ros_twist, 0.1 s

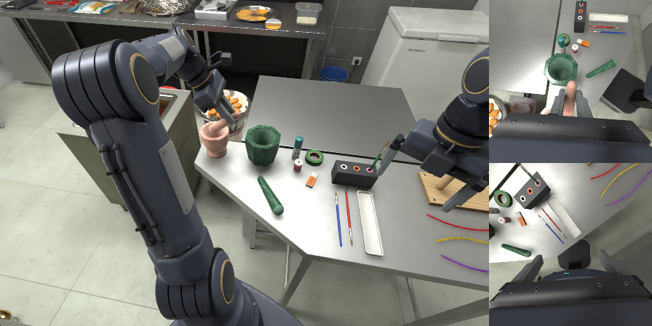R 445 9 258, 0 0 -100, 0 -100 0, 110. L 407 466 199, 35 -41 -84, -83 -56 -7, 20. Camera 29 55 631, 48 45 -75, 69 -73 0

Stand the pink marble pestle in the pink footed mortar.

right_twist: {linear: {x: 0.000, y: 0.000, z: 0.000}, angular: {x: 0.00, y: 0.00, z: 0.00}}
right_gripper: {position: 0.110}
left_twist: {linear: {x: 0.038, y: 0.124, z: -0.002}, angular: {x: -0.65, y: -0.40, z: 0.27}}
left_gripper: {position: 0.000}
